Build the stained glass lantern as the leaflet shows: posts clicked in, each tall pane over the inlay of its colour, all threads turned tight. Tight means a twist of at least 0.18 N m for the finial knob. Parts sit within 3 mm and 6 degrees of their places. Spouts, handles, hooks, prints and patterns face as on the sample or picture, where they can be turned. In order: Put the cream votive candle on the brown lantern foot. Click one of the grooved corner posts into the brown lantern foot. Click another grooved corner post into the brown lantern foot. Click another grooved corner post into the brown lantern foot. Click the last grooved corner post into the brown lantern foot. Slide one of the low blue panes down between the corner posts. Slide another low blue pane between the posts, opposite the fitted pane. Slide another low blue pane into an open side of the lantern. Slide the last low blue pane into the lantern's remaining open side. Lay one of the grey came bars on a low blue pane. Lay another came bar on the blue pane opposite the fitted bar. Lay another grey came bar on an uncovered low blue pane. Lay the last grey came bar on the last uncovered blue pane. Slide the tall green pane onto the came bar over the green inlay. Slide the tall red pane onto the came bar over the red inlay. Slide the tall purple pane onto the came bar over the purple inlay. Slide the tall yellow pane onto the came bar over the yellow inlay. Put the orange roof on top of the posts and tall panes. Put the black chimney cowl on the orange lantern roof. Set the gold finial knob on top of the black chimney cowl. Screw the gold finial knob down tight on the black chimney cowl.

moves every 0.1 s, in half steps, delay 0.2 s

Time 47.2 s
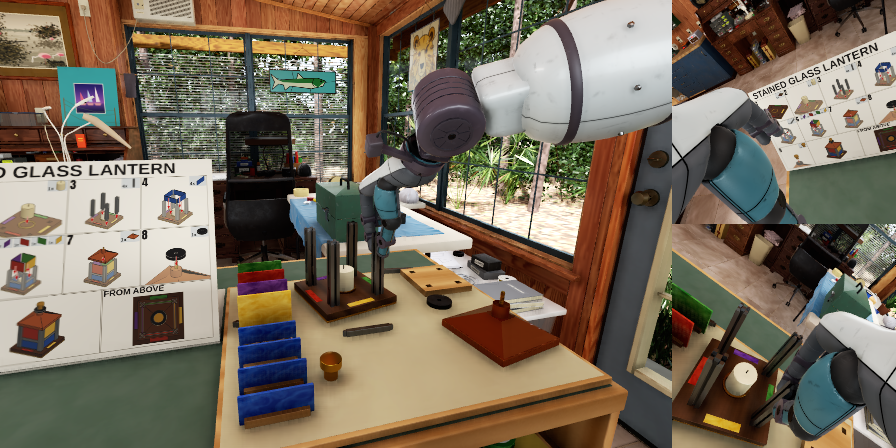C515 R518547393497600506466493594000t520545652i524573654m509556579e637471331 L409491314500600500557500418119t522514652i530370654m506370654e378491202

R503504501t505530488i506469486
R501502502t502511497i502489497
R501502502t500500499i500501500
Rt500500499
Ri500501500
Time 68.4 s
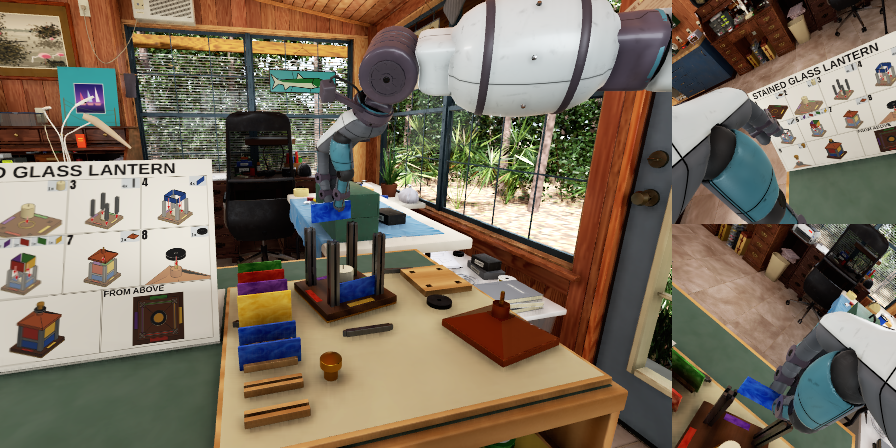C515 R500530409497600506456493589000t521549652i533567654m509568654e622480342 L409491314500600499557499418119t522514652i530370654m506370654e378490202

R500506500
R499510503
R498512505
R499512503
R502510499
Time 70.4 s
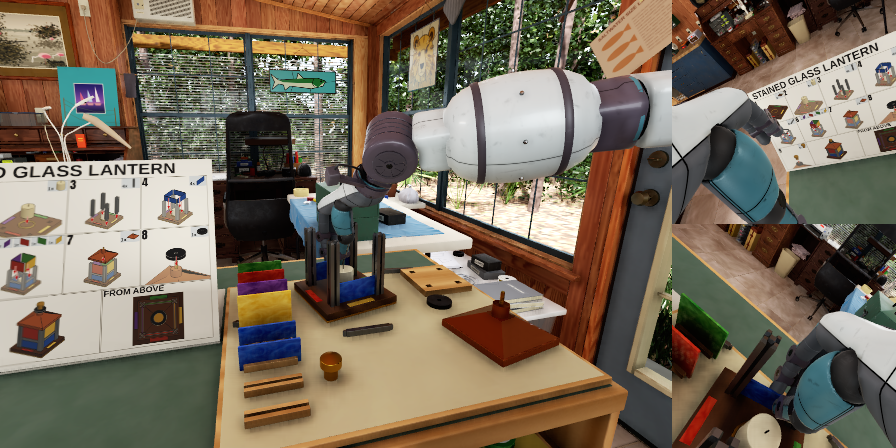C515 R500560409497600505453494588000t521549652i533567654m509568654e623490345 L409491315500600499557499418119t522514652i530370654m506370654e378490202

R500500500
Rt500499500i500501500m500501500
hold
hold
R500480500
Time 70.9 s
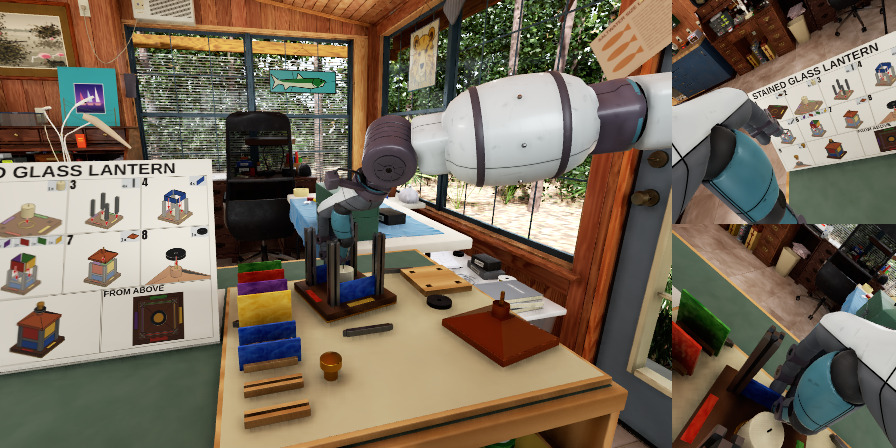C515 R500561409497600504453495588001t521547653i533569654m509569654e622490346 L409491314500600499557499418119t522514652i530370654m506370654e378490202

R500458500
R500440500
R500434500t500500499
R500430500
R501432497i500501500m500501500
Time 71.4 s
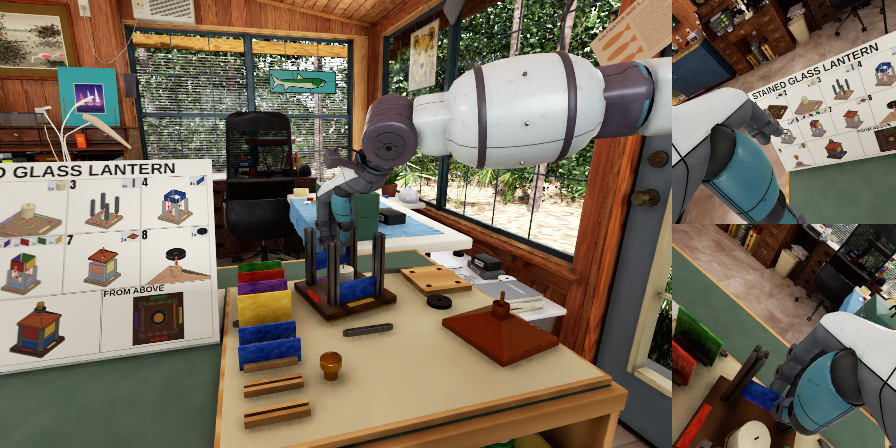C515 R500551410496600505453494588002t521547653i533569654m509570654e623488345 L409491314500600499557499418119t522514652i530370654m506370654e378490202

R497432490t500496500i500504500m500504500e499480494
R493432479500504500500t500495501i500505500m500505500e497482495
R483450450500508500500
R474474421500510500500t501497501i500502501
R469496406500510500500
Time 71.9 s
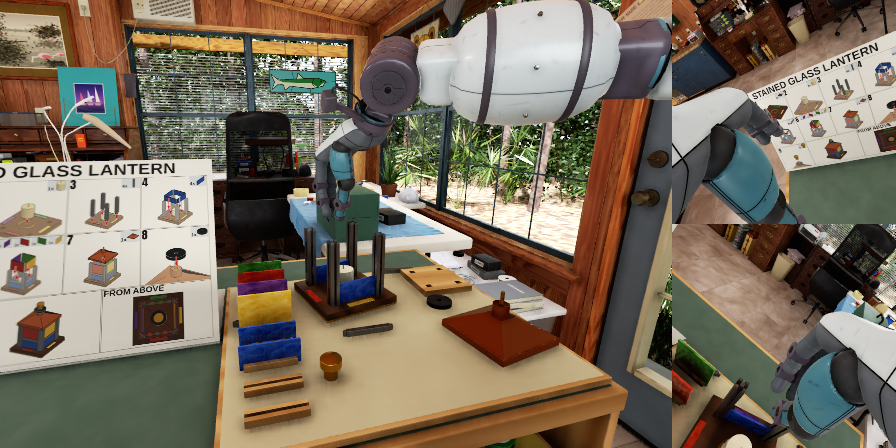C515 R499533406496600504454494589009t521543652i533573654m509574654e623481343 L409491315500600499557499418119t522514652i530370654m506370654e378490202

R468512404499510498500
R469522406499510498500
R470526408500510500500e469484505
R472528407500512500500e463484506
R472532407499512498500e454480506
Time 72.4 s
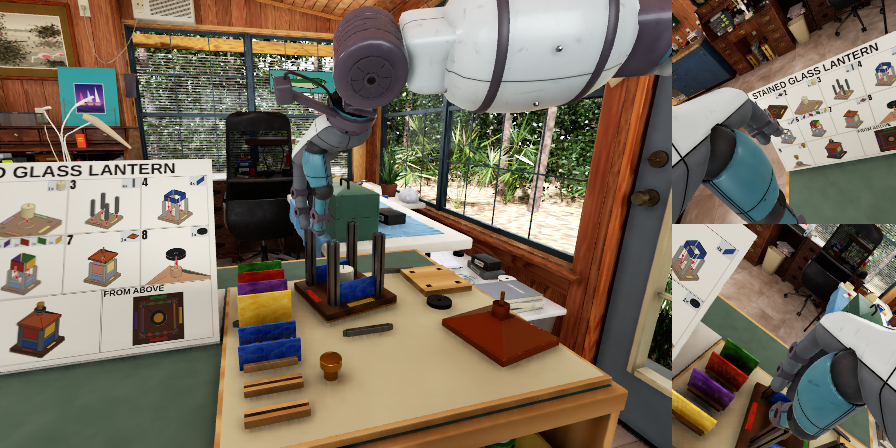C515 R491534381497600505463494593013t521542653i533574655m509575654e618474341 L409491314500600499557499418119t522514652i530370654m506370654e378490202

R472538411499510498500e447482507
R473546417500510500500e444486509
R476560429500510500500e438494512
R482566444499510498500e442504514
R489562465499506498500
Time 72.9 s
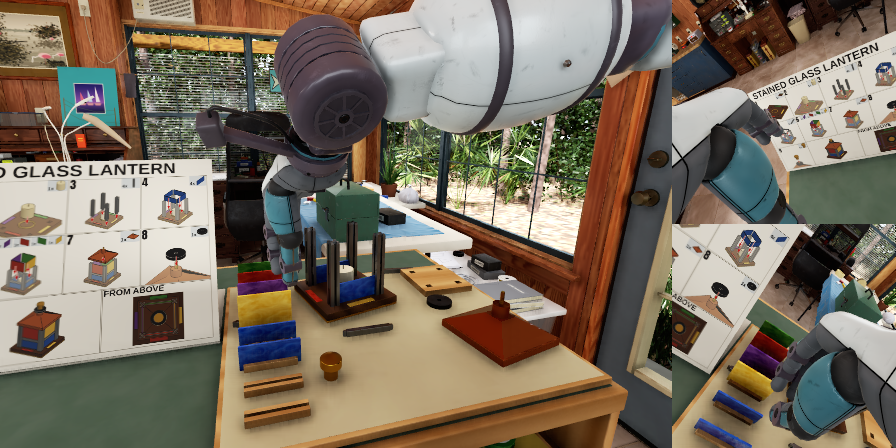C515 R484543359497600506473493596013t521542653i533574655m509575654e606470343 L409491314500600499557499418119t522514652i530370654m506370654e378490202

R494550485500504500500
R500528496
hold
R500498500
hold
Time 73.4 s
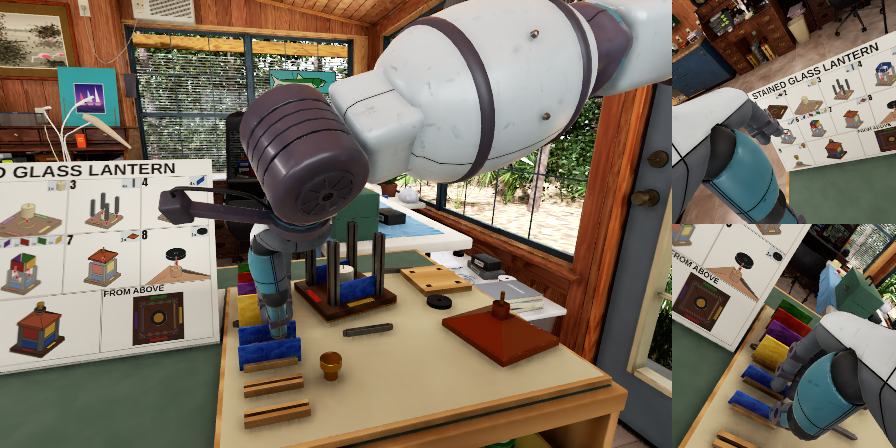C515 R481557351498600507478493597013t521541653i533574655m509575654e596472346 L409491315500600499557499418119t522514652i530370654m506370654e378490202

hold
R500500500
R500506500
R500516500
R500524500
R500530500
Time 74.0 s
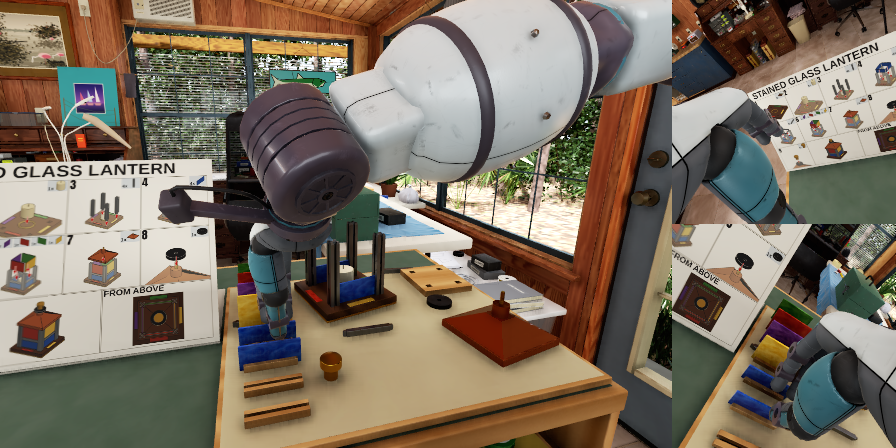C515 R481557350498600507478493597013t521541653i533574655m509575654e596472346 L409491314500600499557499418119t522514652i530370654m506370654e378490202

R500528500t500504500i500496500m500498501
R500522500t500505500i500494500m500496501
R500514500t500505500m500496500
Rt500504500i500494500m500494500
Rt500504500i500495500m500494500
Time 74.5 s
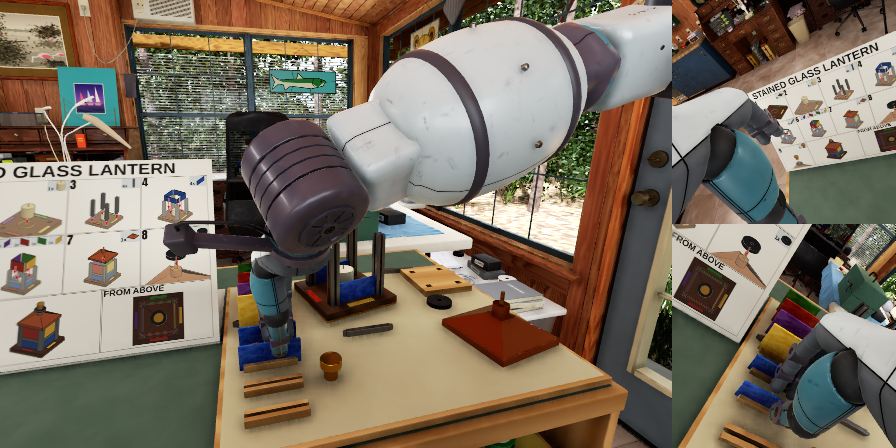C515 R481564350498600507478493597008t522544653i533572655m509573655e594475348 L409491315500600499557499418119t522514652i530370654m506370654e378490202

Rt500504500
Rt500503499i500497499m500499499
Rt501510496i499495497m500497497
Rt502517494i498492497m499494496
R500490500t502518493i498491496m499493496
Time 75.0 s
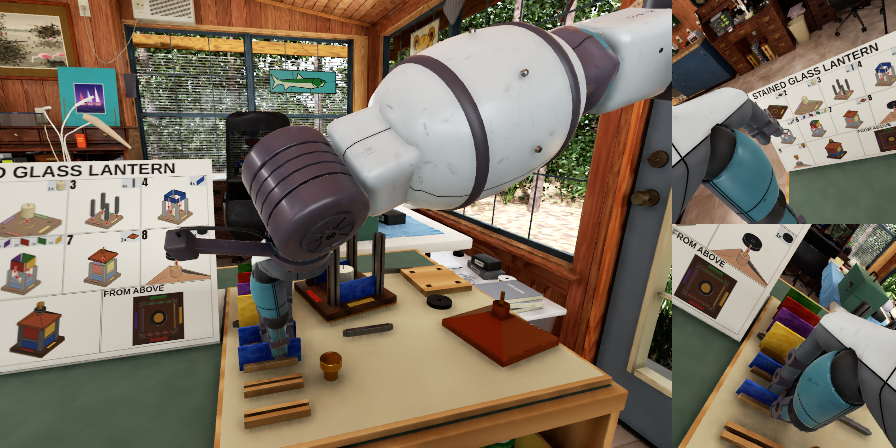C515 R481565350498600507478493597000t522547654i534566656m509568655e594475348 L409491314500600499557499418119t522514652i530370654m506370654e378490202

R500470500t502517494m499492496
R502456504500492500500i498490496e525488492
R502454508500478500500e543498491
R505460513500468500500e556506491
R505464518500464500500
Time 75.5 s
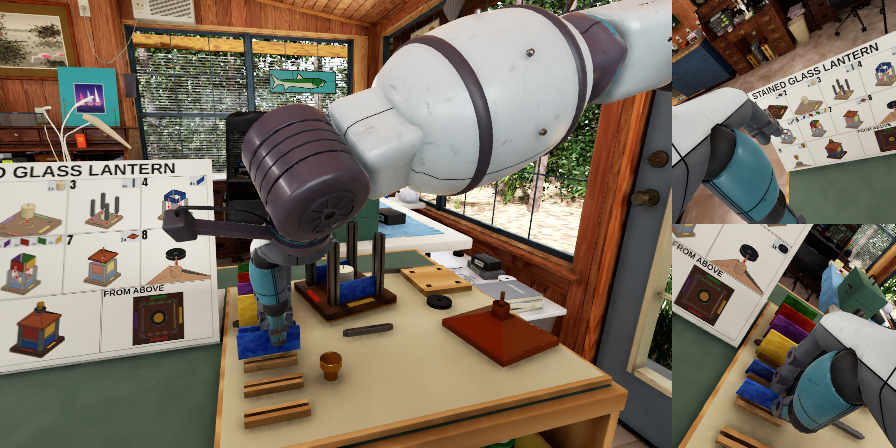C515 R481561351498600507477493597000t522549653i534566655m509568654e596473347 L409491315500600499557499418119t522514652i530370654m506370654e378490202

R505468522500464500500
R507472526498464501500
R508474528498464501500
R509474529498466501500
R509476529498466501500
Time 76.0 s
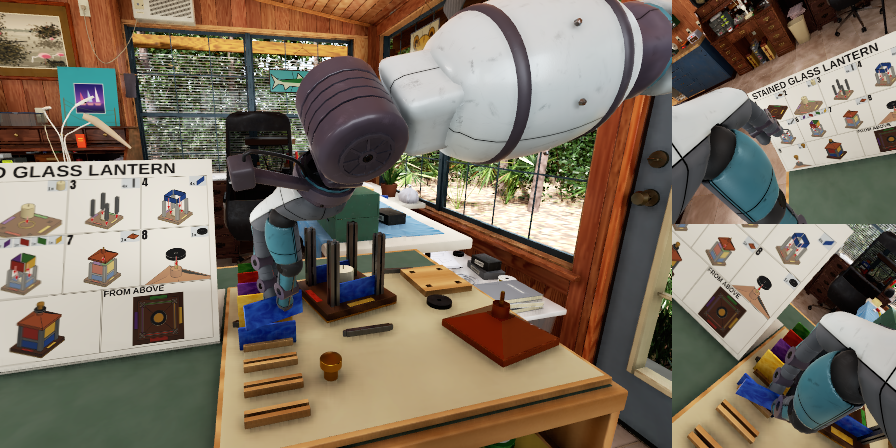C515 R482550356497600506446493584000t522549653i534566655m509568654e612475344 L409491314500600499557499418119t522514652i530370654m506370654e378491202

R508478532501464502500e542526494
R509480534501464502500
R509482534498464501500
R507482535498464501500
R507482535500464500500
